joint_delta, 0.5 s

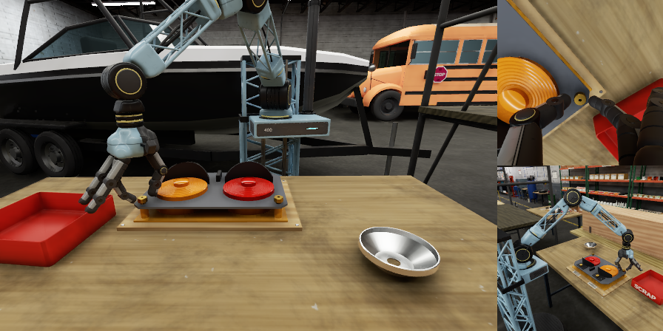R joints 24 46 -24 88 22 51 -4, 635 -482 74, 0 0 -100, 62 -79 0, 31, tips 0 -29 176, 30 122 159, 0 26 178, -30 122 159. Torso joints 529. Base. Camera 1264 -262 341, -95 10 -31, 11 99 -1

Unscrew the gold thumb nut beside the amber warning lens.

R503507503501502491498497t500502500i500502498m500497500r500502498 B500500500
